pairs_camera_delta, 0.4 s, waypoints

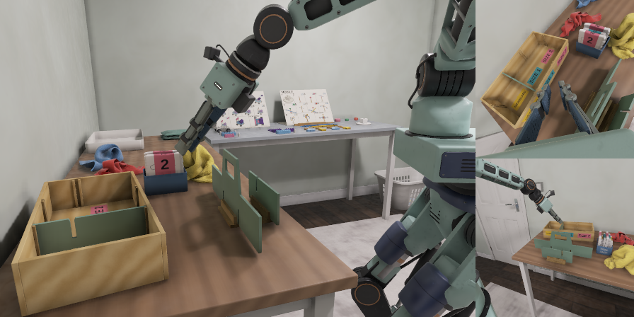R -101 -32 681, -58 68 45, 43 -21 88, 22. Base. Camera 328, -2 -97 -24

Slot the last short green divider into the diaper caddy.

position x=+88 y=-12 z=+49 rotation rx=+1.1 ry=+25.6 rz=+6.2 | base forward=+0 left=+0 turn_left=+0.0
